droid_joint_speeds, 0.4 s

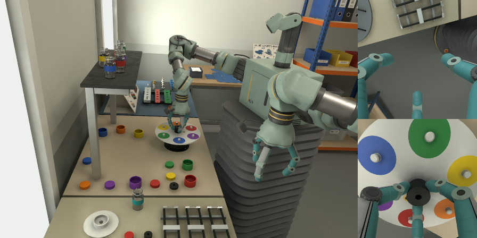R joints 108 47 -124 134 -119 80 -24, 363 -220 919, 1 -1 -100, -9 -100 1, 28, tips 0 -21 146, 20 11 146, -19 11 146. L joints 140 75 -118 124 -112 126 -86, 332 380 1110, -1 0 -100, 0 -100 0, 85, tips 0 50 147, 44 -25 147, -44 -25 147. Torso joints 380. Base. Camera 797 849 1539, -34 -83 -44, -94 34 7

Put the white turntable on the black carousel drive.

[-0.08, -0.01, -0.02, -0.02, -0.08, -0.04, 0.04, 0.91, 0.000, 0.000, 0.000, 0.000, 0.000, 0.000, 0.000, 0.000, 0.000, 0.00, 0.00, 0.00, 0.00, 0.00, 0.00, 0.00, 0.40, 0.000, 0.000, 0.000, 0.000, 0.000, 0.000, 0.000, 0.000, 0.000, 0.000, 0.000, 0.000, 0.000]
